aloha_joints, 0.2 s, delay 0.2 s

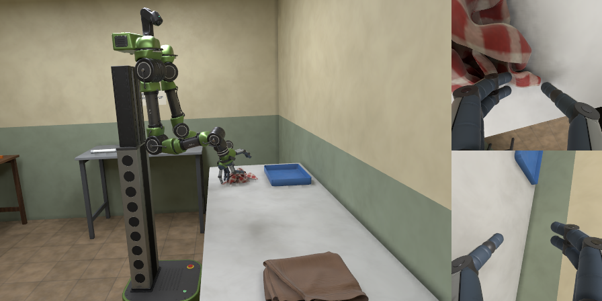R joints 20 -5 110 18 -92 -53, 538 -246 275, 72 51 -47, 39 27 88, 71, tips 0 -44 146, 12 44 146, -12 44 146. L joints 18 3 69 26 -99 44, 404 279 28, 1 4 -100, -45 -89 -4, 44, tips 0 31 145, 12 -30 147, -12 -30 147. Torso joints 828. Base. Camera 496 -1918 709, -3 98 -21, 100 2 -4
[0.310, 0.047, 1.206, 0.457, -1.733, 0.762, 0.35, 0.000, 0.031, 0.145, 0.012, -0.030, 0.147, -0.012, -0.030, 0.147, 0.354, -0.094, 1.921, 0.312, -1.602, -0.920, 0.56, 0.000, -0.044, 0.146, 0.012, 0.044, 0.146, -0.012, 0.044, 0.146, 0.828, 0.000, 0.000, 0.000]

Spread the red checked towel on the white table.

[0.316, 0.065, 1.141, 0.468, -1.685, 0.754, 0.37, 0.000, 0.032, 0.146, 0.012, -0.031, 0.147, -0.012, -0.031, 0.147, 0.354, -0.094, 1.920, 0.312, -1.601, -0.920, 0.56, 0.000, -0.044, 0.146, 0.012, 0.043, 0.146, -0.012, 0.043, 0.146, 0.828, 0.000, 0.000, 0.000]
